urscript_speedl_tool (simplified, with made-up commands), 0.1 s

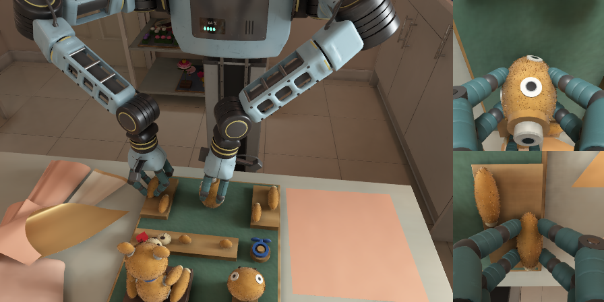R -182 630 585, 0 100 0, -99 0 12, 12, tips 19 -13 130, 19 15 131, -19 16 131, -19 -15 131. L -33 617 559, -20 98 2, -12 0 -99, 33, tips 20 24 129, 19 -26 131, -19 -24 130, -19 26 130. Base. Camera 676, 0 66 75, 100 0 0

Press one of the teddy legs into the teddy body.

right: speedl(in_tool([0.000, 0.000, -0.060, 0.00, 0.00, 0.00]), a=5)
right: rq_move(255)
right: set_thumb([0.000, 0.000, 0.000])
right: set_index([0.000, 0.000, 0.000])
right: set_middle([0.000, 0.000, 0.000])
right: set_ring([0.000, 0.000, 0.000])
left: speedl(in_tool([-0.017, 0.000, -0.078, 0.00, 0.00, 0.00]), a=5)
left: rq_move(213)
left: set_thumb([0.000, 0.000, 0.000])
left: set_index([0.000, 0.000, 0.000])
left: set_middle([0.000, 0.000, 0.000])
left: set_ring([0.000, 0.000, 0.000])
set_base([0.000, 0.000, 0.00])
